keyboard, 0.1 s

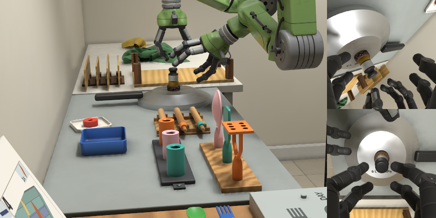R 19 284 1721, 0 100 0, -99 0 -11, 33, tips 18 -27 146, 18 22 146, -18 22 146, -18 -22 146. L 62 309 1648, -74 61 26, -64 -55 -53, 98, tips 18 57 147, 18 -57 147, -18 -57 147, -18 57 147. Base. Camera 1236, -1 26 97, 100 4 0

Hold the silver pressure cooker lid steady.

R> x4 index 0 -5 0 middle 0 -5 0 ring 0 5 0 L> d3 f2 w8 i5 q4 l1
